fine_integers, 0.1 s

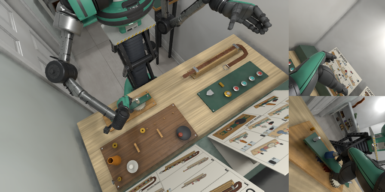R 375 -237 40, -1 42 -91, -100 -4 0, 18, tips 16 23 124, 15 68 126, 6 45 63, -10 43 56, -22 42 51. L 486 260 391, 80 -60 -5, -60 -80 -2, 96, tips 15 12 123, 21 -106 124, 4 -106 125, -13 -107 122, -28 -104 102. Base. Camera 684 -247 770, -40 14 -91, 51 86 -9
37456,-23709,4011,-20184,19443,4471,1805,1596,2337,12372,1545,6825,12563,634,4458,6280,-990,4251,5613,-2175,4156,5081,48634,25967,39105,19022,-6561,18305,9600,1506,1196,12310,2111,-10563,12425,398,-10617,12531,-1256,-10691,12154,-2813,-10438,10221,0,0,0

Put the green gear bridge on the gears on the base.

37435,-23704,4017,-20199,19428,4462,1433,1597,2374,12375,1549,6725,12563,636,4463,6275,-1021,4192,5643,-2138,4157,5071,48603,25977,39136,19017,-6562,18311,9600,1503,1195,12310,2112,-10563,12425,398,-10616,12531,-1257,-10692,12153,-2813,-10437,10222,18,5,4
